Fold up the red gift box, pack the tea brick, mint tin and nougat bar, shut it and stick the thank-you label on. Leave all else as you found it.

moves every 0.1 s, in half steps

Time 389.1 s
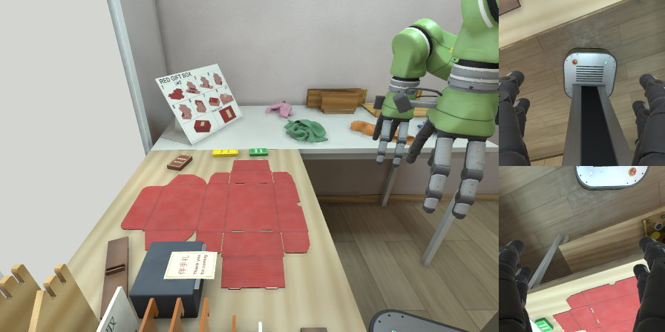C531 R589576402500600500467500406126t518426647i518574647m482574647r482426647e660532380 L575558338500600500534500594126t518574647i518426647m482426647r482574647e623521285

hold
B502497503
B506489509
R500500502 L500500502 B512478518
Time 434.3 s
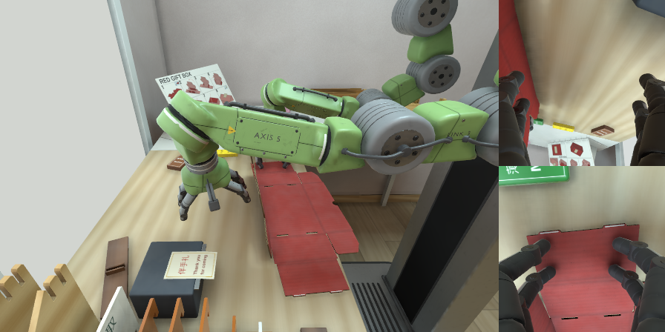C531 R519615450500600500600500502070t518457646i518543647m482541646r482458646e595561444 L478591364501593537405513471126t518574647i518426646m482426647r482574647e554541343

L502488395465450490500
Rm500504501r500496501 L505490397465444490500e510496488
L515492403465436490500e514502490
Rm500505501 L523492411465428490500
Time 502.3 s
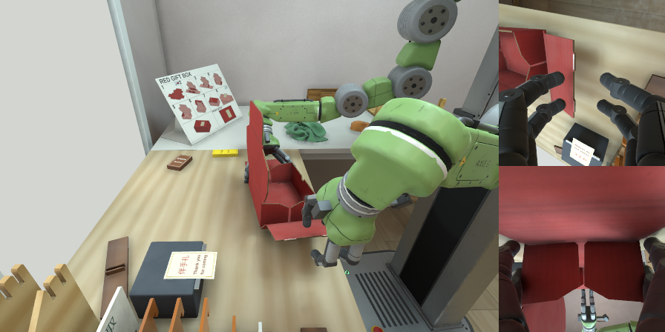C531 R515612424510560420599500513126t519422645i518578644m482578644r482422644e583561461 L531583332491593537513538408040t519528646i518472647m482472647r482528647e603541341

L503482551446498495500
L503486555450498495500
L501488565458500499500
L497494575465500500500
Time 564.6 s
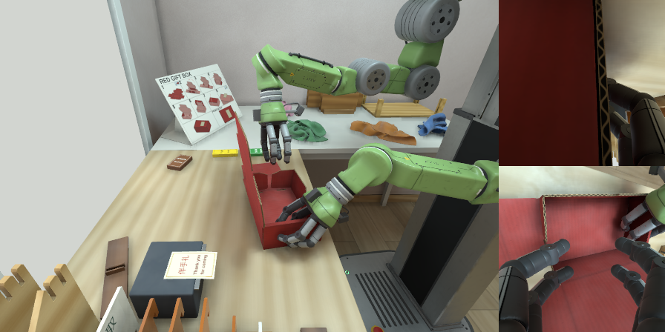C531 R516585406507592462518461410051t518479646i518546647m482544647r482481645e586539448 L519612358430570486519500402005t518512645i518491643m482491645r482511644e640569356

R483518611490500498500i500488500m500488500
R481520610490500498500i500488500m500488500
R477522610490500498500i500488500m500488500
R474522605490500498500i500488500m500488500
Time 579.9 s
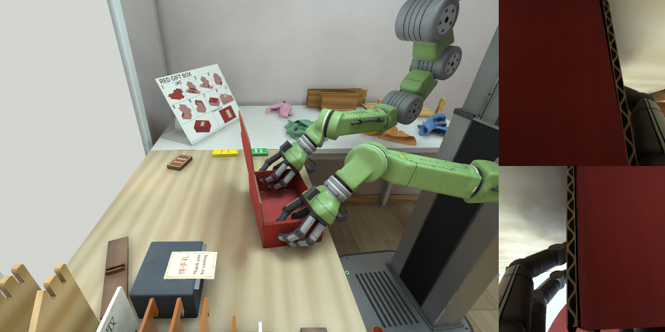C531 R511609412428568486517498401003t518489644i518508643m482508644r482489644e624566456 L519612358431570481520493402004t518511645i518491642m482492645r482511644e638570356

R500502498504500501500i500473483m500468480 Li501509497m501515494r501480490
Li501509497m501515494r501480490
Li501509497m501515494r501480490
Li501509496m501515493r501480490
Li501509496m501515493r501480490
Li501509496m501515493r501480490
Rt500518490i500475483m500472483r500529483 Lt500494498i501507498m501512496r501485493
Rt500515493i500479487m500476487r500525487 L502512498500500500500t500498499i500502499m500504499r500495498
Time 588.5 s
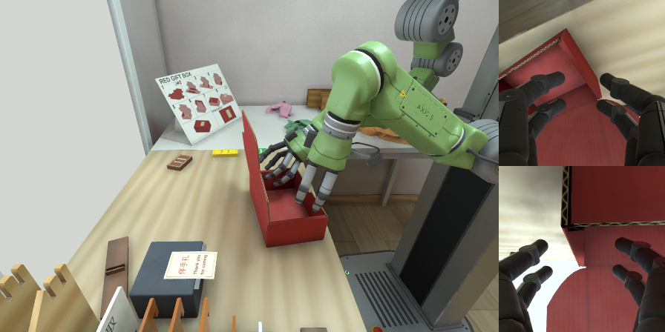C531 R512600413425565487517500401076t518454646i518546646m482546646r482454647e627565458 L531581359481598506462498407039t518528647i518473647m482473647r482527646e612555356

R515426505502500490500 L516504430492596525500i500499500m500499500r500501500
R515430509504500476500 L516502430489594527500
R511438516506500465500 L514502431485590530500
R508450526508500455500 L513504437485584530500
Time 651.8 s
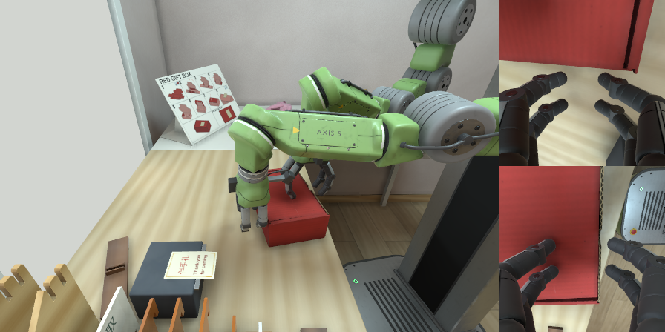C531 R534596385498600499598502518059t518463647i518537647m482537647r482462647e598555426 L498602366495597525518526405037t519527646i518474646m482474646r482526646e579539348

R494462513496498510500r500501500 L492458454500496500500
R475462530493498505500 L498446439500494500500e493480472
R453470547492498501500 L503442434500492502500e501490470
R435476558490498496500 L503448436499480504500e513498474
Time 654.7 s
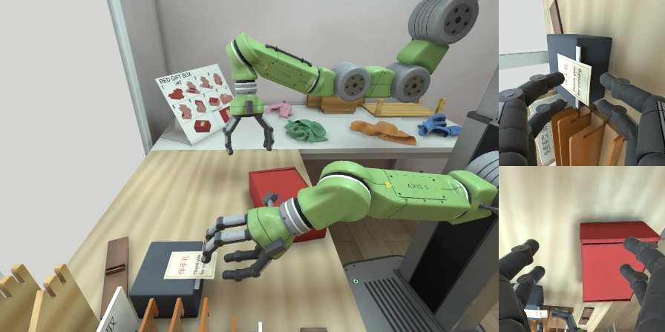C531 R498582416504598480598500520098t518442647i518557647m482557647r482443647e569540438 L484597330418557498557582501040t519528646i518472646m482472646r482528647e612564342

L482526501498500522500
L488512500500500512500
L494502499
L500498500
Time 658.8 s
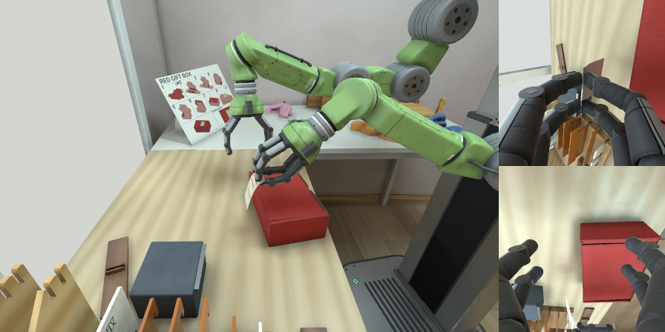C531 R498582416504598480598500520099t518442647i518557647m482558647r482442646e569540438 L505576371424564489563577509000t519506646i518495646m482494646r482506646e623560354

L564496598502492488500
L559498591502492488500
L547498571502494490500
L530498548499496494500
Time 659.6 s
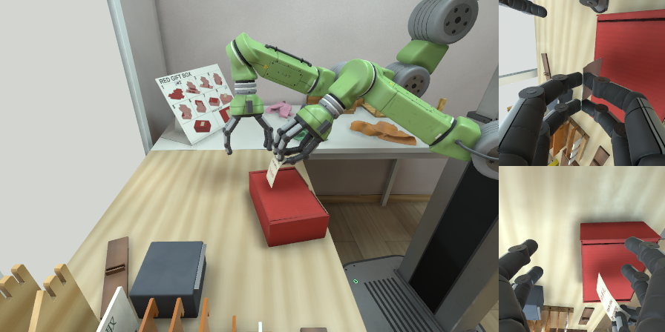C531 R498582416504598480598500520099t518442647i518557647m482558647r482442646e569540438 L519576392431571485569571515000t519506646i518495646m482494646r482506646e623556361

L502498500
hold
L500504498
L499510496500498500500
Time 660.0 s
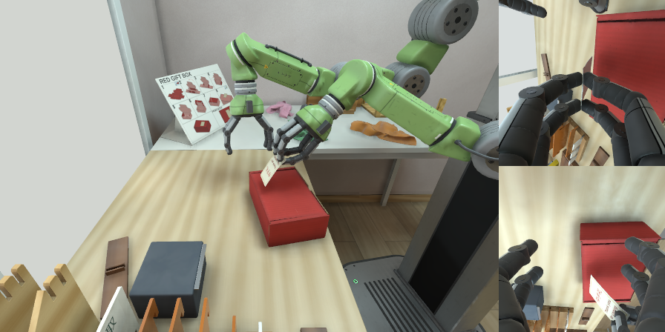C531 R498582417504598480598500520099t518442647i518557647m482558647r482442646e569540438 L519576392431571485569571515000t519506646i518495646m482494646r482506646e623556361

R503498496 L501518496500496498500
R501500492498500500500 L503524496501496496500
R499502480493498495500 L508526499501496492500
R495504457488496490500 L518524503503498484500
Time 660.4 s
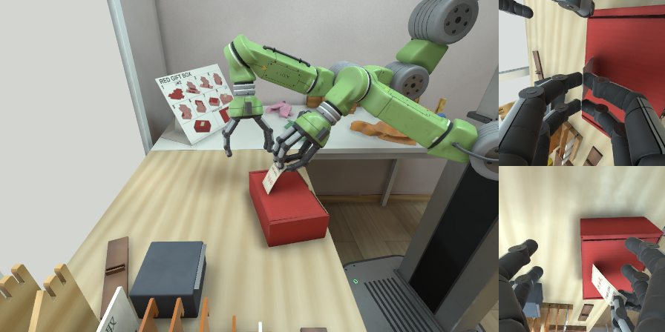C531 R497582413507597476598498521099t518442647i518557647m482558647r482442646e568540437 L520582392435574484572567517000t519506646i518495646m482494646r482506646e623557361

R491506432480494484500 L524522504506500477500
R489512411473494479500 L526522504507500471500
R487516400469494478500 L524524504507500469500
R489518401469494478500 L522526504507500469500
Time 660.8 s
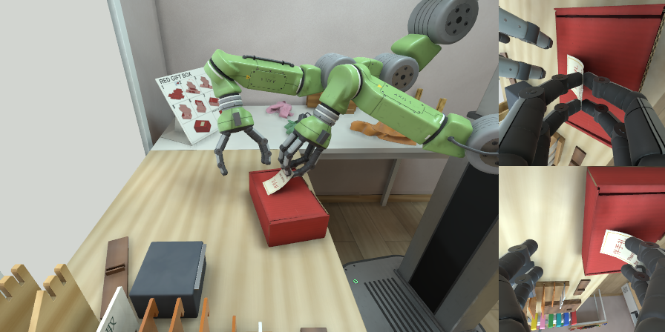C531 R495585394524588459595487528100t518442647i518557647m482558647r482442646e558534433 L525588393452587488584550520000t519506646i518495646m482494646r482506646e620554362

R498522418472494483500 L520528503507500471500
R511528445480496488500 L518526503507500473500
R521536471489500494500 L514520502506500479500
R524538490e514542500 L508512499504500487500
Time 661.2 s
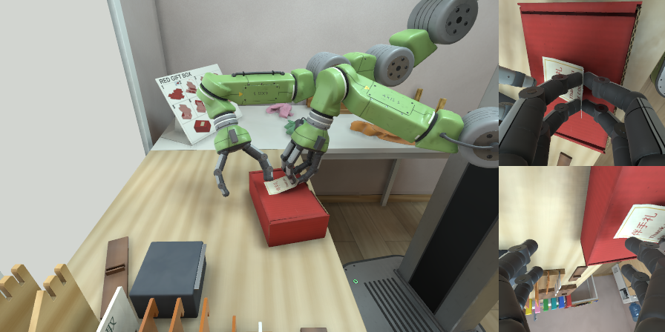C531 R497592383532580450593483532100t518442647i518557647m482558647r482442646e552532429 L528593394468594492592533522000t519506646i518495646m482494646r482505646e615550363

R522536502 L506506499
R514532502 L504500501500500498500
R506522501 L502498500
R504516501
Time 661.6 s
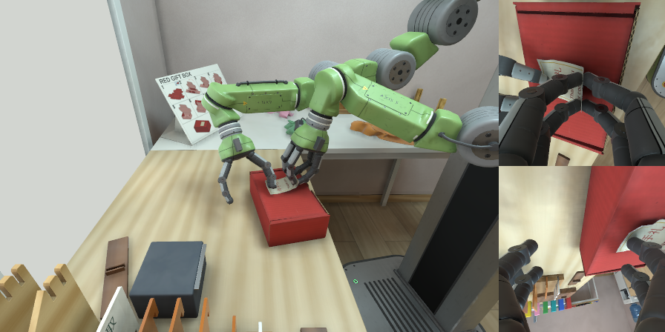C531 R499597383531580449593483531102t518442647i518560646m482558647r482442646e555538430 L529594394470595492592531522000t519506646i518495646m482494646r482506646e614550363

R506516501
hold
Ri500497501
hold
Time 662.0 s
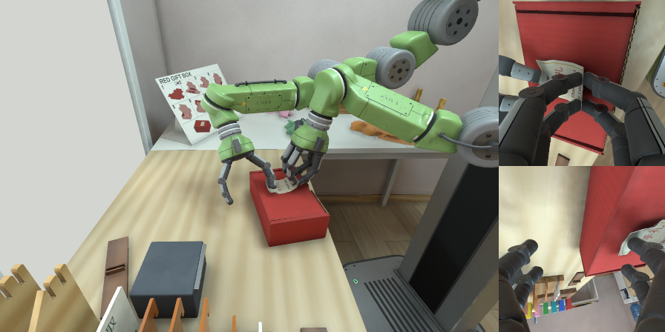C531 R499597383532580450593482531102t518442647i518560646m482558647r482442646e554537430 L529594394470595492592531522000t519506646i518495646m482494646r482506646e614550363

hold
Ri500496502
Lt500495498i500509496m500509496r500491496
Ri500495502 Lt500498499i500503499m500503499r500497499
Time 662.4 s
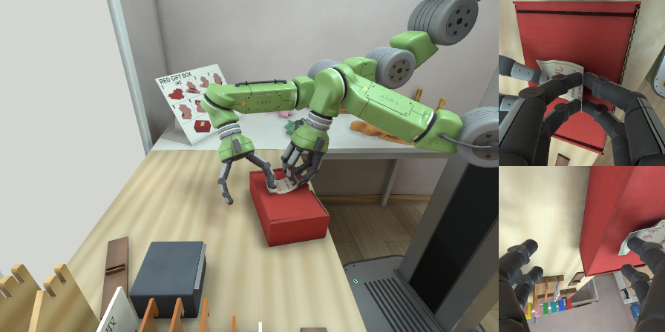C531 R499597383532580450593482531102t518442647i518560646m482558647r482442646e554537430 L529594394470595492592531522000t519506646i518494646m482494646r482506646e614550363

Lt500501500i500499500m500499500r500501500
Lt500501500m500499500r500501500
Lt500502500i500498500m500498500r500502500
Ri500494502 Lt500503500i500497500m500497500r500503500
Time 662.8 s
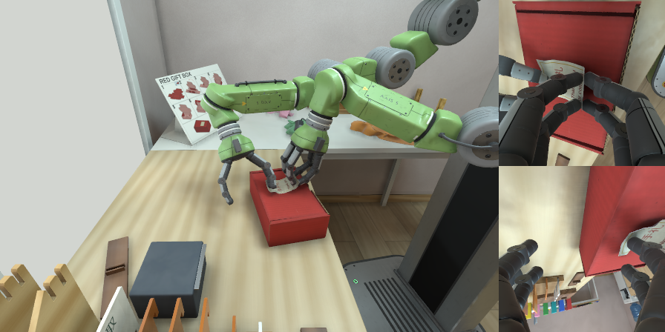C531 R499597383533580450593482531102t518442647i518560646m482558647r482442646e554537430 L529594394470595492592531522000t519508646i518493646m482492647r482508647e614550363

Lt500506500i500493500m500494500r500507500
Lt500512500i500489500m500490500r500513500
Ri500493502 Lt500513500m500491500r500514499
Lt500511500r500512499
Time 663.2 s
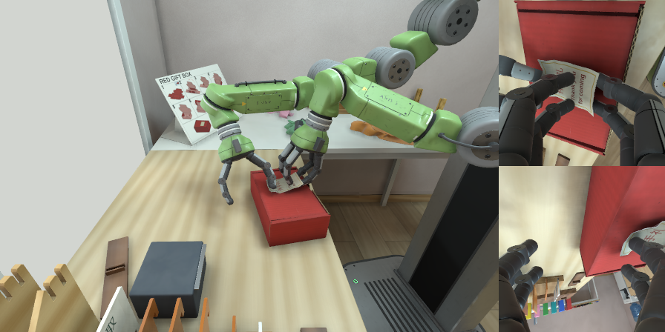C531 R499598383533580450593481531104t518442647i518562646m482558647r482442646e554537430 L528594394470595492592531522022t519520646i518483646m482483647r482518646e614550363

Ri500491502 Lt499507501r500509500
Ri500489502 Lt500504500i500501500m500502499r500505500
Ri500488502 Lt500496499i500506498m500508497r500495499
Ri500487502 Lt500491498i500511496m500512496r500489497
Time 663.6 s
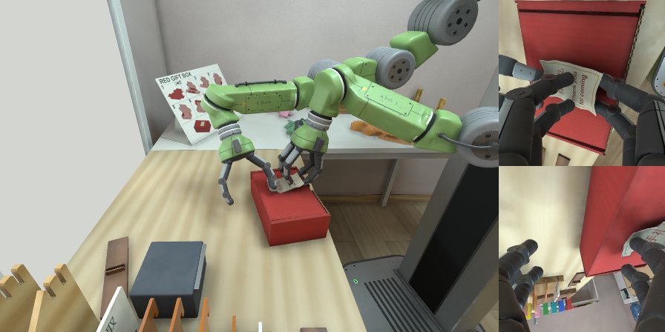C531 R499598383533580450593481531105t518442647i518563646m482558647r482442646e554537430 L528594394470595492592531522024t518523646i518483646m482484646r482520645e614550363

Ri500486502 Lt500490498i500512496m500512496r500487497
Ri500486502
Ri500485502 Lt500496499
Lt500499501i500500501m500501501r500500501
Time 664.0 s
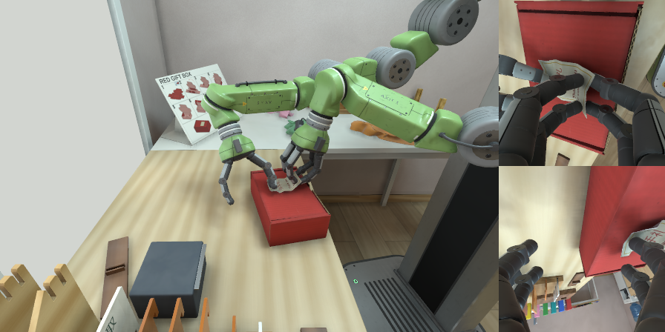C531 R499598383533580450593481531104t518442647i518562646m482558647r482442646e554537430 L529594394470595492592531522002t518513644i518495642m482494643r482509643e614550363

Ri500484502 Lt500501501i500497502m500499501r500503502
Lt500502502i500496503m500499502
Ri500483502 Lm500498502
Ri500482502 Li500498501m500498502r500502501
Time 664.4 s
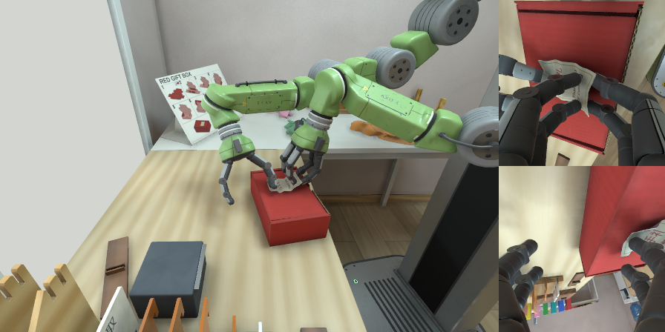C531 R499598383533580450593481531104t518442647i518561646m482558647r482442646e554537430 L529594394470595492592531522008t518515646i518491645m482492645r482512645e614550363

Li500499501
Ri500481502 Li500499501
L498500498i500499501m500499500
Ri500480502
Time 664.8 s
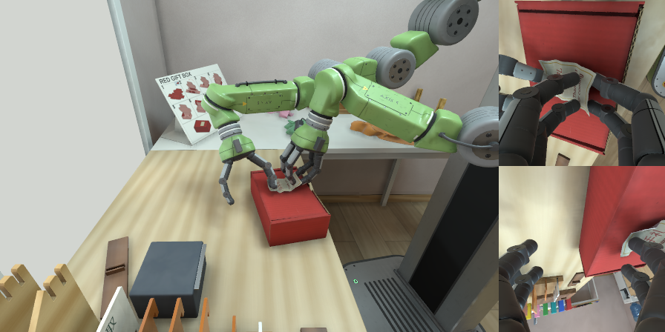C531 R499598383533580450593481531103t518442647i518561646m482558647r482442646e554537430 L528594394470595492592531522010t518515646i518490646m482491646r482513645e614550363

Lt500501500i500499500r500501501
Ri500479502
hold
Ri500478502 L502500500
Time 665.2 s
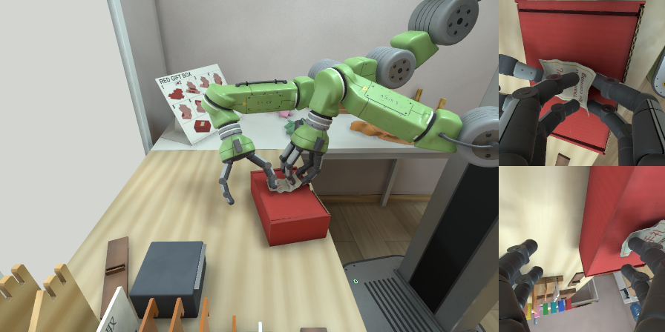C531 R499598383533580450593481531103t518442647i518561646m482558647r482442646e554537430 L528594394470595492592531522011t518516646i518489646m482490646r482513646e614550363

L506500501
Ri500477503 L508500501
L510500502
L508500501
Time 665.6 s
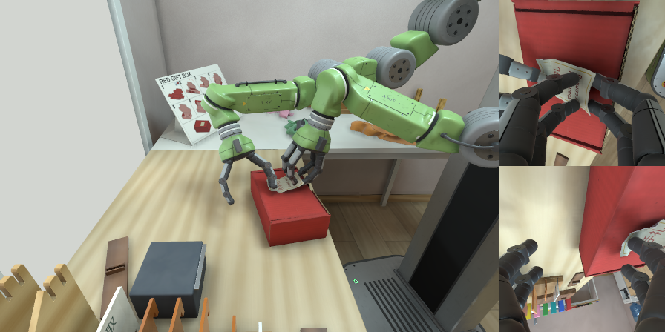C531 R499598383533580450593481531103t518442647i518561646m482558647r482442646e554537430 L530594394470595492592531522010t518515646i518489646m482490646r482512646e615551363

Ri500476502
Ri500475502
hold
Ri500474502
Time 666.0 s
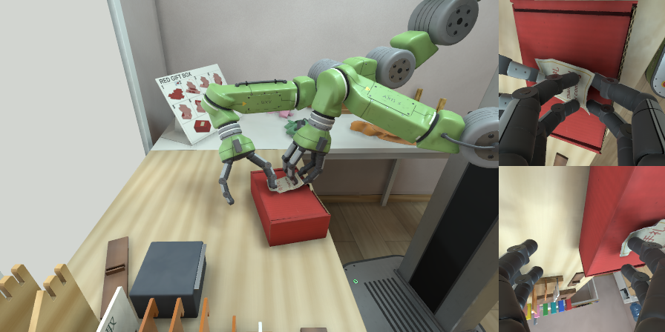C531 R499598383533580450593481531103t518442647i518560647m482558647r482442646e554537430 L530594394470595492592531522011t518516646i518489646m482490646r482512646e615551363

L504498501m500499500
Ri500474501 L506500499t500503501i500492501m500491501r500508501
Ri500474501 L508500499r500509501
Ri500473501 L510500500r500511501
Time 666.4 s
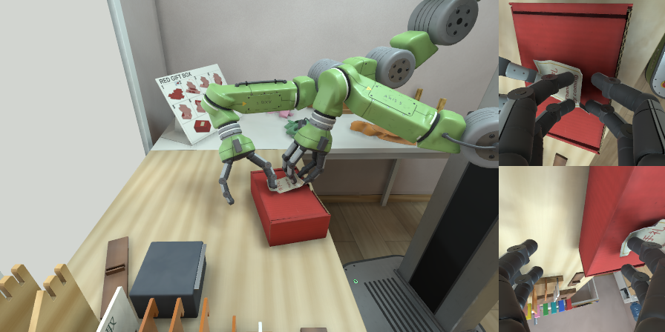C531 R499598384533580450593481531103t518442647i518560647m482558647r482442646e554537430 L531594395469595492592531522020t518518647i518483647m482483646r482512646e616551363

R502512498497498506500 L511500498i500497500r500512501
Lr500510501
Ri500473501 Lm500499500r500501500
Lr500497500
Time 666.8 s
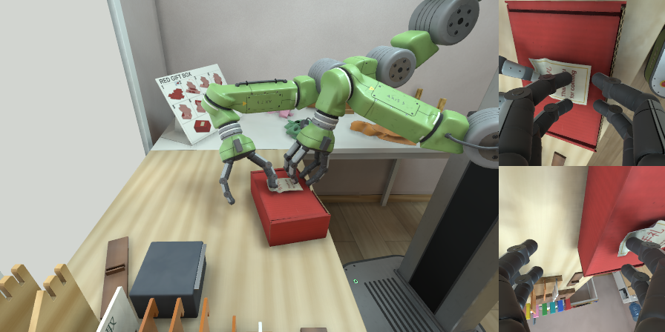C531 R500597384533580450593481532101t518442647i518558646m482558647r482442646e553537430 L532594395470595492592531522022t518519647i518481647m482481647r482522647e617551363

hold
hold
hold
Ri500473501
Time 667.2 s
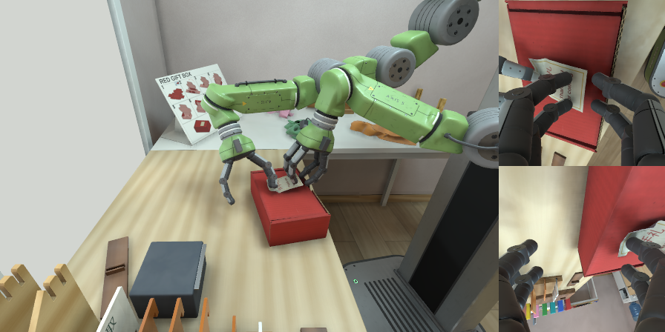C531 R500597384534580450593480531101t518442647i518558646m482558647r482442646e553537430 L532594395470595492592531522022t518519647i518481647m482481647r482520647e616551363

hold
hold
hold
hold
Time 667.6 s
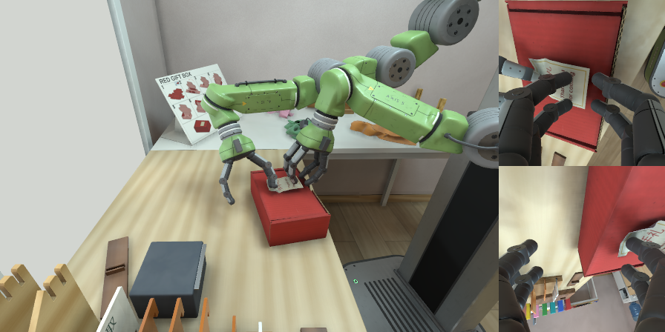C531 R500597384534580450593480531101t518442647i518558646m482558647r482442646e553537429 L532594395470595492592531522022t518519647i518481647m482481647r482520647e616551363

hold
L506498499
L514494500
R500510498 L525482496
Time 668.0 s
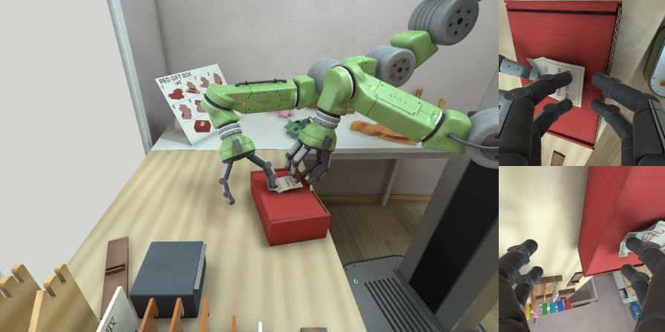C531 R500597384534580450593480531100t518442647i518558646m482558647r482442646e553537429 L534593395470595492592531522022t518519647i518481647m482481647r482520647e618551362

R500506500 L537470486
R502496500 L541464462500500502500
R504486501 L539464436499500504500
R504480499i500482500 L536470411499502504500
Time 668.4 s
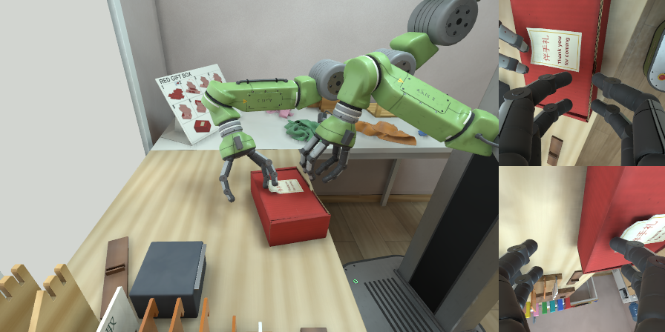C531 R500595384533580450593482532079t518442647i518536648m482558647r482442646e554537430 L542585385467594493592534522022t518519647i518481647m482481647r482520647e626550357

R504478499499500506500i500502500 L532476396497502506500
R506482499504498511500i500519500 L533478390497502508500
R508490499509494516500i500522499 L531478390497502508500
R509494495518486527500i500516498 L531480392497502508500
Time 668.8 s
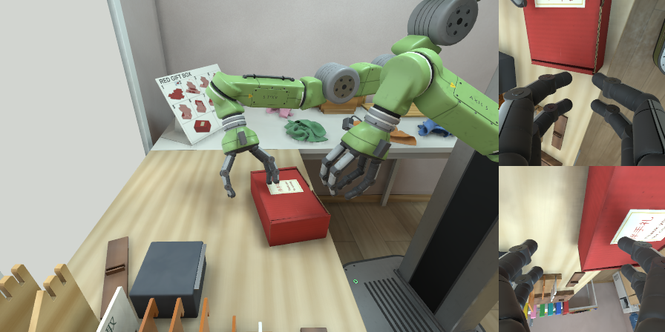C531 R500593384526585455593489534095t518442647i518552648m482558647r482442646e558539429 L548580362462592492590539520022t518519647i518481647m482481647r482520647e639553349

R509494493526480539500i500508499 L528482397497500508500
R509492493533476542500 L522486419497500506500
R511492494536474541500i500502500 L516490444
R509496493534476536500 L509496469
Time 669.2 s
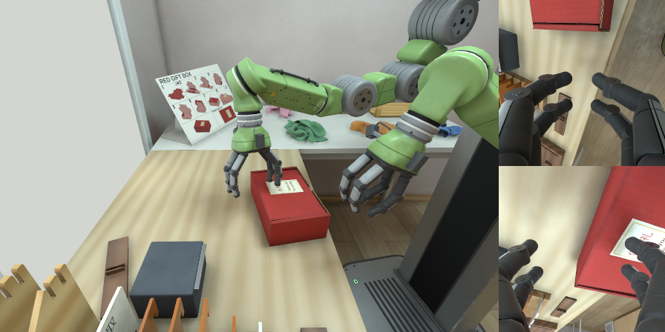C531 R502592383504598480586507550100t518442647i518558647m482558647r482442646e568546423 L552578346459591492589542519022t518519647i518481647m482481647r482520647e647554347

R509504495531478532500 Le475554502
R507512497521484522500 Le473554502
R506520501512492510500 Le473554502
R506524501 Le473554502
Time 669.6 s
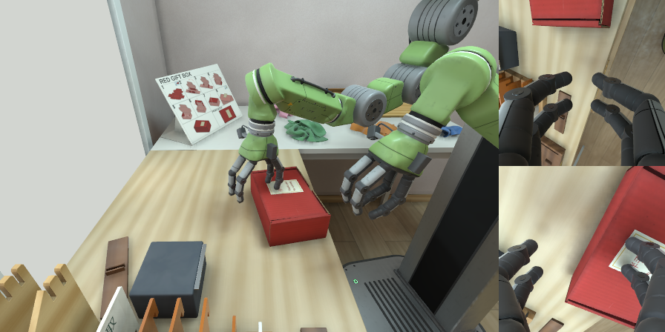C531 R502595383491599494580511559100t518442647i518558647m482558647r482442646e574552419 L552578346459591491589542519022t518519647i518481647m482481647r482520647e648554347

R506522501
R504516501500500500500
L500500500
R504508503 Le473554502
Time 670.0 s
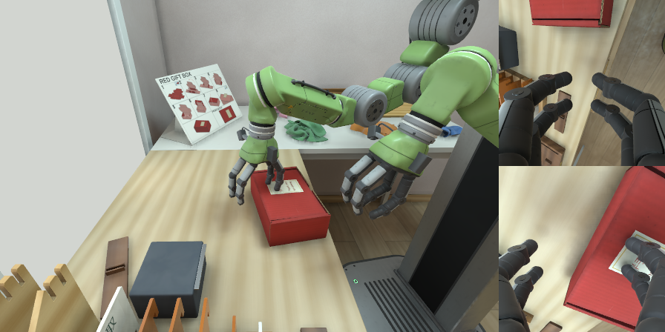C531 R502595383492600495580510559100t518442647i518558646m482558647r482442646e574553419 L552578346459591491589542519022t518519647i518481647m482481647r482520647e648554347

R506498503 Le475552502
R513486504
R522476504i500501500 Le476552500
R532482505 L504498503500500502500
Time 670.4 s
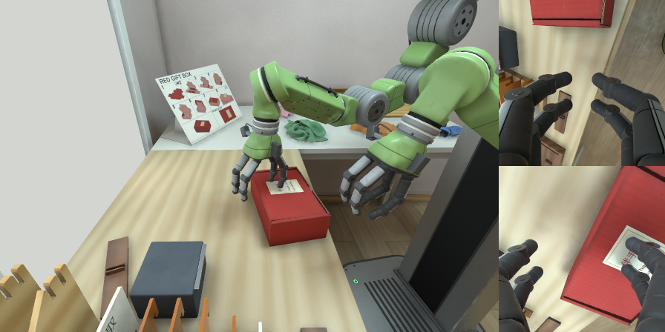C531 R505593383491599494580511559100t518442647i518558647m482558647r482442646e576553420 L552578346459591491589542519022t518519647i518481647m482481647r482520647e648554347

R533496508 L504498501
R525512506
R513522504
R506524501
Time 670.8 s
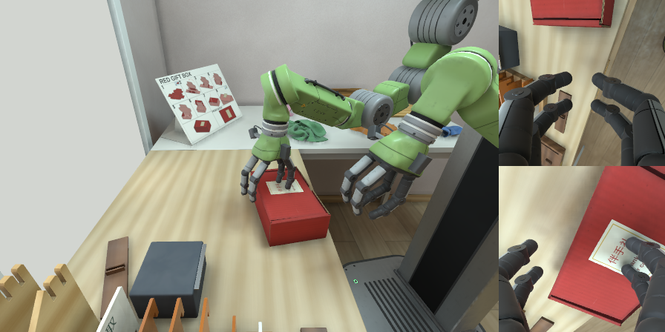C531 R510595384491599494580511559100t518442647i518558647m482558647r482442646e581556421 L552578346459591491589542519022t518519647i518481647m482481647r482520647e648554347

R504518501
Rm500499500
R504512501
R504502501
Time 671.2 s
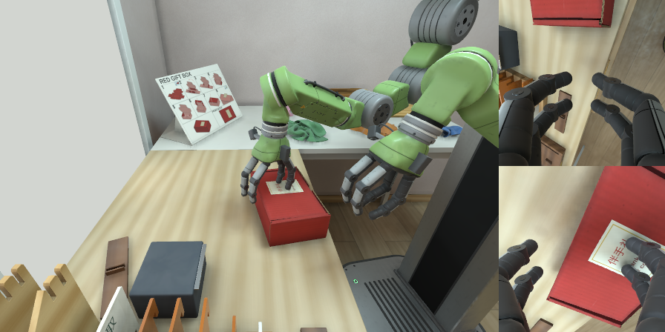C531 R510596384492600495580510559100t518442647i518558646m482558646r482442646e580556421 L552578346458591491589542519022t518519647i518481647m482481647r482520647e648554347

R506490501
R516480503
R525474506
R533488508
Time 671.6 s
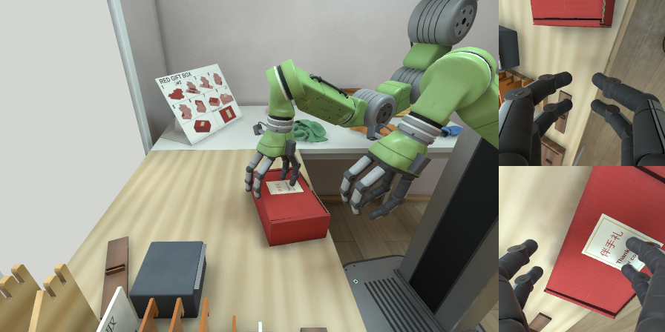C531 R513592385491599494580511559101t518442647i518558647m482558647r482442646e583556422 L552578346459591491589542519022t518519647i518481647m482481647r482520647e648554347

R531504507
R521518506
R510524502
R504522501
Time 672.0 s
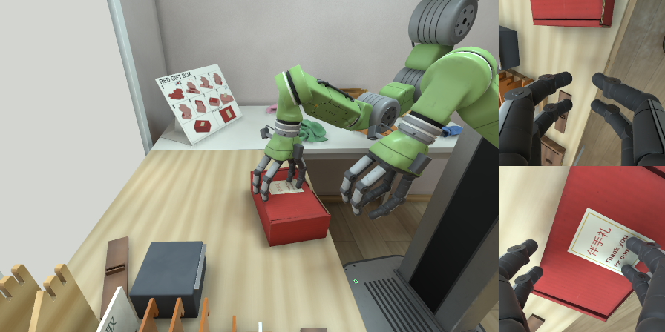C531 R517596386491599494580511559101t518442647i518558647m482558647r482442646e587559424 L552578346459591491589542519022t518519647i518481647m482481647r482520647e648554347

R502514500
R504510503
R504506503
R502494502
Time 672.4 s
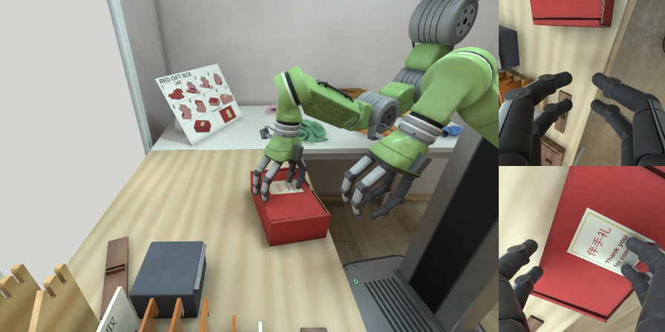C531 R517596386492600495580509559100t518442647i518558646m482558647r482442646e587558423 L552578346459591491589542519022t518519647i518481647m482481647r482520647e648554347

R502482500
R502474500
R504478501
hold
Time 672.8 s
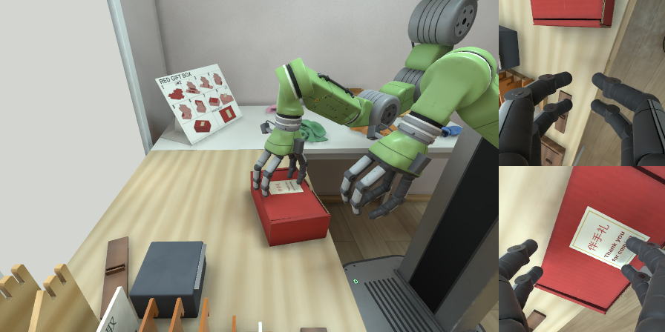C531 R517592386491599494580511559101t518442647i518558647m482558647r482442646e587557423 L552578346459591491589542519022t518519647i518481647m482481647r482520647e648554347

R502496502
R500498502
hold
R502498500
hold
